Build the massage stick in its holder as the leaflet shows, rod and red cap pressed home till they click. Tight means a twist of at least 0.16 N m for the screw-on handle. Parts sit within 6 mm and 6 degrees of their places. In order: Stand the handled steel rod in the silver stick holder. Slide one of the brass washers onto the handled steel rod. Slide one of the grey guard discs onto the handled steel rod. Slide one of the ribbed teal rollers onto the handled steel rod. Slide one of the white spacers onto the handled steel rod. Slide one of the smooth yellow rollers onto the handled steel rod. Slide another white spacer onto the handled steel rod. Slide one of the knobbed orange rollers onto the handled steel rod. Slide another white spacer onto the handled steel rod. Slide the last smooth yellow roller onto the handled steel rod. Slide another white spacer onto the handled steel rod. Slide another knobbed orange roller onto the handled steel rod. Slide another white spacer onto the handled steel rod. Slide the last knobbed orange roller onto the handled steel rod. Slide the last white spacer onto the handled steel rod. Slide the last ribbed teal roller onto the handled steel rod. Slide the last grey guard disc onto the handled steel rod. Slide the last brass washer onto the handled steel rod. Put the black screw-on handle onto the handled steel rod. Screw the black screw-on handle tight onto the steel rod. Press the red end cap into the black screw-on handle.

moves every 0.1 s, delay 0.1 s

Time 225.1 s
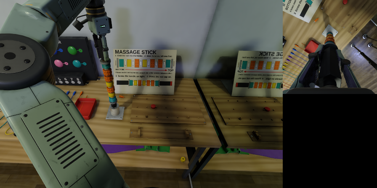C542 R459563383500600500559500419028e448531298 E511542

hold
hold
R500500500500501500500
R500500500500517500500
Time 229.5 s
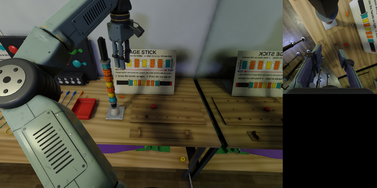C542 R483566373498600502549500587040e442542301 E511542

R525552517503511506500
R523556519505513507500
R523556517507514507500
R526558516507515507500
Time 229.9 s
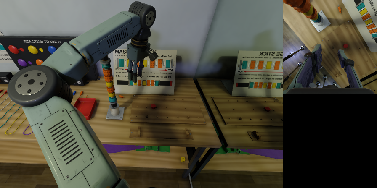C542 R494588379488599508563501578040e444550307 E511542

R527558516507514507500
R527558515507514507500
R526558514508514507500
R526557515508515507500
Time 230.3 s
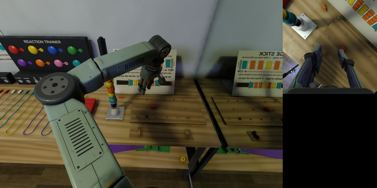C542 R505613386481596521577502563040e447559314 E511542

R526556515508515507500
R523551514507512506500
R519542511504507503500
R511526507
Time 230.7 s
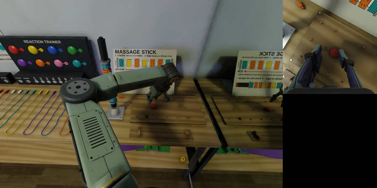C542 R515636392477591534588505548040e454568321 E511542

hold
hold
R500499500
R500501500501500500497
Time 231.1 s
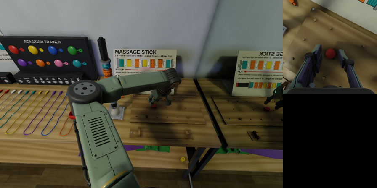C542 R517641393477591535588504547040e457571323 E511542

R500506501
R500512501
R500516501
R500515500
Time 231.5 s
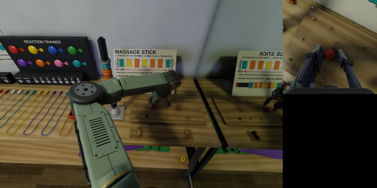C542 R517644394477591535588504547037e457572323 E511542

R500512500
R500509500
R500505500
hold
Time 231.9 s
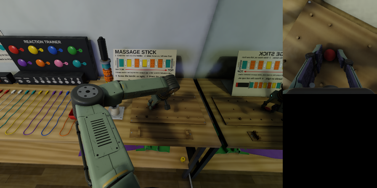C542 R517649394477591535588504547037e457575324 E511542

hold
R500500500500500499463
hold
hold
hold
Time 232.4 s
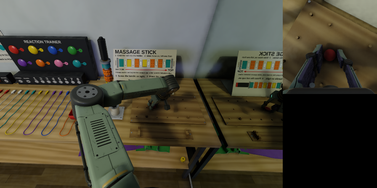C542 R517649394477591535588504547033e457575324 E511542

hold
hold
hold
hold
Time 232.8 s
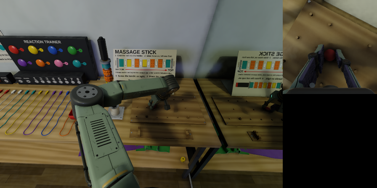C542 R517649394477591535588503547028e457575324 E511542

R500494500
R500478500
R499459500e499482498
R498446500e498476496
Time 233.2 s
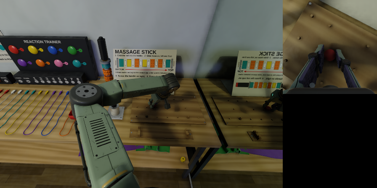C542 R518645393478591536588503547028e457573323 E511542

R495440499e496471493
R489440498500502500500e492470489
R483440497500503500500e488470485
R478442496500504500500e485473482
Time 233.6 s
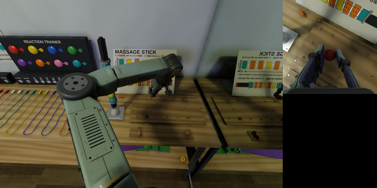C542 R515620393478591536589503546028e454562320 E511542

R476442496500505500500e485475480
R475442496500505500500e487476480
R475442496500504500500e489477481
R474441496500504500500e491478482
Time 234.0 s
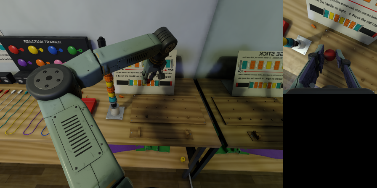C542 R505595391481591538592503540028e448551311 E511542

R475442496500504500500
R475443496500504500500
R475442496500505500500
R475443496500505500500
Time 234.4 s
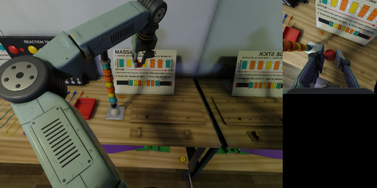C542 R494570389484591539594502534028e444542303 E511542

R475443496500504500500
R475447496500504500500
R472453496500505501500
R469467495
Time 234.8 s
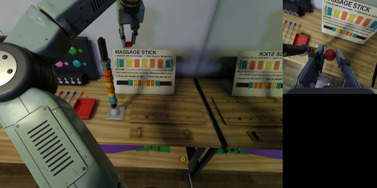C542 R484546387487591540596502527028e445533298 E511542

R466481495501501500500
R463490494501501500500
R463496494500502500500
R469498495
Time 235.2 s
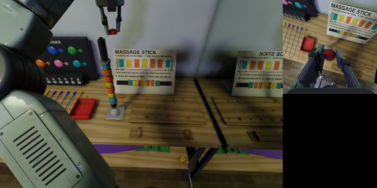C542 R469536384489591541597502523028e443531293 E511542

R477498496
R488499498
hold
hold
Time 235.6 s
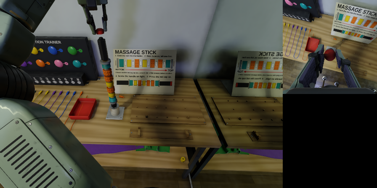C542 R459535383489591541598502522028e439532289 E511542

hold
R500505500
R500510500
R500511500
